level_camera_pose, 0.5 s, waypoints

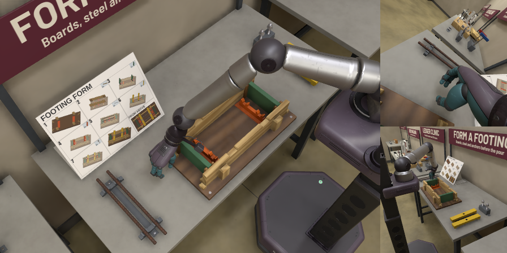R -104 1268 593, 0 100 0, -72 0 -70, 31, tips 15 24 124, 23 70 125, 6 70 125, -10 40 66, -21 39 60. Base. Camera 2154, -1 85 52, 100 1 0
R474817398500600500428500430031t500500500i500500500m500500500r500500500l500500500 B500500500

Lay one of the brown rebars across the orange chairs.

R473818398500600500428500430031r500500499 B501599500
